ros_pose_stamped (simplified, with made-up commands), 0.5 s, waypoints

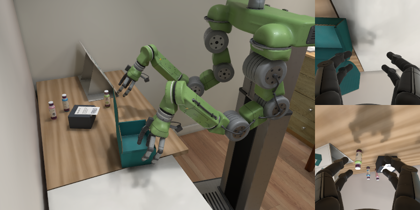R 530 -338 138, 57 -11 -82, 20 98 0, 85, tips 18 -53 147, 18 47 147, -18 47 147, -18 -47 147. L 514 210 150, 41 0 -91, 1 100 0, 83, tips 18 53 147, 18 -45 146, -18 -46 147, -18 45 147. Base. Camera 672 935 773, -23 -84 -50, -97 25 2
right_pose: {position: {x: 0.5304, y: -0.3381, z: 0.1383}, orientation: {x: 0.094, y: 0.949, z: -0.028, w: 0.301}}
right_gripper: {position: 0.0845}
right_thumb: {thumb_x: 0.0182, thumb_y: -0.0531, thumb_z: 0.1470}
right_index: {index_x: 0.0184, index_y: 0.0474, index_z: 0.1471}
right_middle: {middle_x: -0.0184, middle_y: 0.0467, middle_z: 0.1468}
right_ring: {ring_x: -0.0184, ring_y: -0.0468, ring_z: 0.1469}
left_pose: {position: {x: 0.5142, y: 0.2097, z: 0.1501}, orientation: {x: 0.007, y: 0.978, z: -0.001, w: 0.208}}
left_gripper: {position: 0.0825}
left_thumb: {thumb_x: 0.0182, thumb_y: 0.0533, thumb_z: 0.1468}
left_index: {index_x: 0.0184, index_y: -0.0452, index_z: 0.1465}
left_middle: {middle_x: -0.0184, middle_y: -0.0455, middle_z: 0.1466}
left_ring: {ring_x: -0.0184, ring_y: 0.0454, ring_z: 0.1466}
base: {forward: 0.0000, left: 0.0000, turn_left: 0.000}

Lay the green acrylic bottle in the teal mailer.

right_pose: {position: {x: 0.5497, y: -0.3827, z: 0.1034}, orientation: {x: 0.127, y: 0.932, z: -0.047, w: 0.337}}
right_gripper: {position: 0.0573}
right_thumb: {thumb_x: 0.0182, thumb_y: -0.0365, thumb_z: 0.1470}
right_index: {index_x: 0.0184, index_y: 0.0354, index_z: 0.1471}
right_middle: {middle_x: -0.0184, middle_y: 0.0356, middle_z: 0.1468}
right_ring: {ring_x: -0.0184, ring_y: -0.0350, ring_z: 0.1469}
left_pose: {position: {x: 0.5142, y: 0.2095, z: 0.1501}, orientation: {x: 0.007, y: 0.978, z: -0.001, w: 0.207}}
left_gripper: {position: 0.0579}
left_thumb: {thumb_x: 0.0182, thumb_y: 0.0403, thumb_z: 0.1468}
left_index: {index_x: 0.0184, index_y: -0.0349, index_z: 0.1465}
left_middle: {middle_x: -0.0184, middle_y: -0.0352, middle_z: 0.1466}
left_ring: {ring_x: -0.0184, ring_y: 0.0351, ring_z: 0.1466}
